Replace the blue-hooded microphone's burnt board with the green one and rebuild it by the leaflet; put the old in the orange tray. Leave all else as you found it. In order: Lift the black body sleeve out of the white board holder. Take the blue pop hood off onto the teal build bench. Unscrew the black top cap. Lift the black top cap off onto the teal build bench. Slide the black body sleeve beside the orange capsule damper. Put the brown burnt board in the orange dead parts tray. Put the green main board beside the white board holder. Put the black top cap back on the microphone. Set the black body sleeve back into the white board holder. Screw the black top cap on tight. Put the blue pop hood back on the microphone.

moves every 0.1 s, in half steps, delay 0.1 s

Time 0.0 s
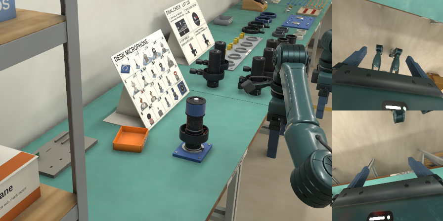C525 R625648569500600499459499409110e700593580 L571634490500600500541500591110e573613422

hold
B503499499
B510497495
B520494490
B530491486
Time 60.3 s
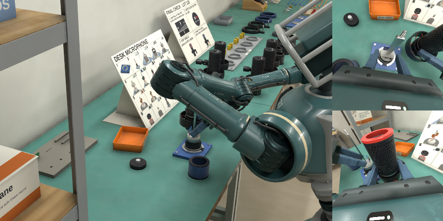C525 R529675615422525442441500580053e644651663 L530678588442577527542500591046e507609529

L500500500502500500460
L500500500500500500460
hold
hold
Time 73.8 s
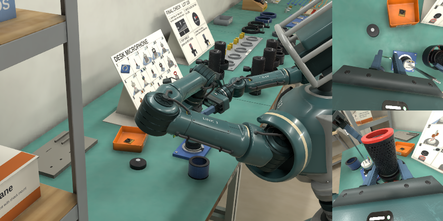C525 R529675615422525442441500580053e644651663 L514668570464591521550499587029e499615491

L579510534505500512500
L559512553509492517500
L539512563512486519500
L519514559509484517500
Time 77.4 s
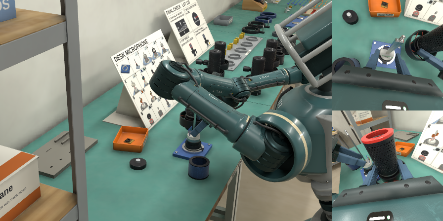C525 R529675615422525442441500580053e644651663 L531677587446580526543499590044e506608527

L521476468495504490500
L509482457490508481500
L496492448486510473500
L487494445485508469500
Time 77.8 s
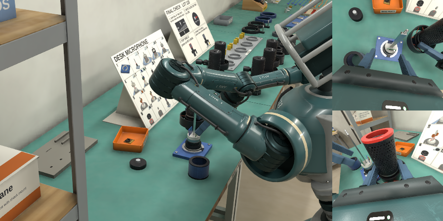C525 R529675615422525442441500580053e644651663 L535672579456587523547500588066e503608516

L480492445485504469500
L467486459488492471500
R500498500 L456480472490480475500
R500488500 L448478482492474479500
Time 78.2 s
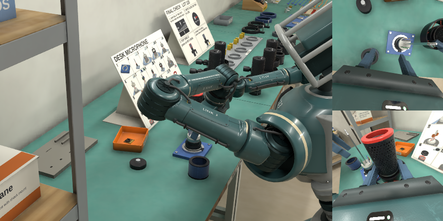C525 R529675615422525442441500580053e644651663 L530670570474595516547498588066e499613502

R500474500 L445476490494470480500
R500448500 L447480492495468482500
R500426500e500446504 L449484492495466484500
R500410500 L449490492495464488500
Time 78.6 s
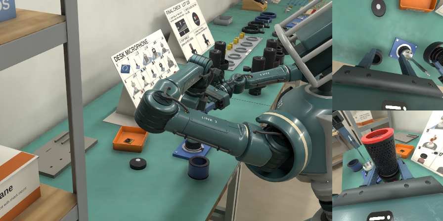C525 R529669615422525442441500580053e644648664 L519665567487599507527497596066e498616494

R500402500 L451498494497464490500
R500398500 L455508496500464494500e501504490
R500400496500498500500 L459512495500464496500
R499412482500492500500 L462516497500464498500
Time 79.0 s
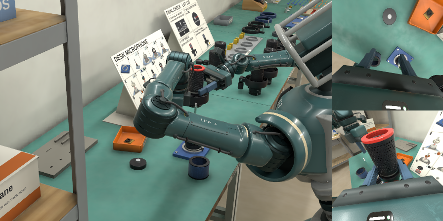C525 R529649615422525442440500580053e645634663 L509665566494600502501498600066e498618491

R499430468500484500500 L462520497500464498500
R498456452500476502500e465484495 L462522497500464498500
R499474438498470502500e455496496 L463522495500464498500
R500488428498466500500e445508494 L463522495502464498500
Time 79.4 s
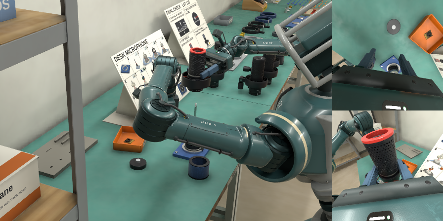C525 R529635608429525434432500573053e641628662 L500668565496600501474498597066e497620490

R500496426500464500500 L462520497502462498500
R500496428500464500500 L462520497500462498500
R501496438500468500500 L464522497500464498500
R500506454500478500500 L464522497500464498500
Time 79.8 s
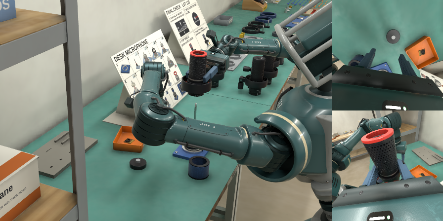C525 R529633593449525418415500553053e628629660 L492673564498600500448499586066e497622489

R502516470498486502500 L466522497500466498500
R501538486498492500500 L472530498500474498500
R500558496 L480538498502480500500
R500564498 L490540499e498508500
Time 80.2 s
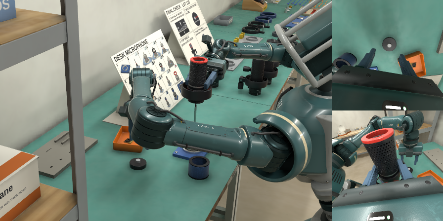C525 R529637586459524412409500542053e621633659 L485678564500600500429500571066e496625490

R502558500 L498534500500496500500
R502542500 L502518500500500500500
R500526502
R500516500 L500500500
